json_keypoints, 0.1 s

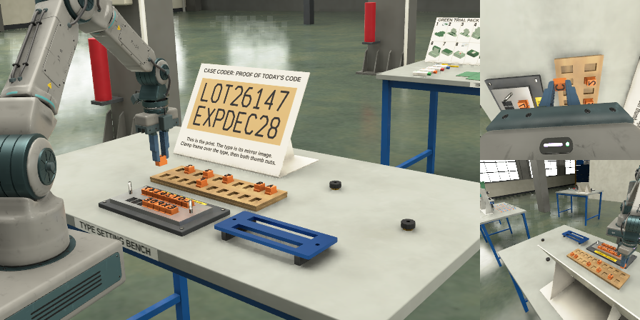R 613 120 81, 1 -1 -100, 98 -20 1, 21. Base. Camera -609 -857 535, 82 49 -29, 50 -86 -5
{"arm": {"points": [612.5, 120.7, 200.6, 593.5, 124.0, 80.4, 633.4, 115.9, 80.8]}, "base": [0.0, 0.0, 0.000]}

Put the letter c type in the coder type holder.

{"arm": {"points": [565.0, 97.5, 208.5, 555.6, 99.7, 88.4, 575.2, 95.6, 88.5]}}
